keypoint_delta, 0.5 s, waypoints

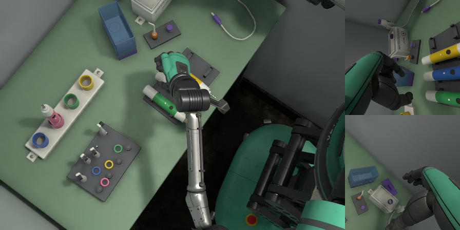R 30 955 615, 0 100 0, -91 0 42, 96, tips 15 -12 123, 21 106 124, 4 106 125, -13 107 122, -28 104 102. L -4 1177 422, -48 87 11, -18 3 -98, 22, tips 15 -21 124, 15 -72 125, 7 -43 74, -10 -40 66, -21 -39 60. Base. Camera 1309, 1 97 26, 100 -2 0

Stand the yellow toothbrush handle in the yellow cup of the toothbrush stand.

R500500500 L592560530458466525488491499t500500500i500500500m500500500r500500500l500500500 B500500500
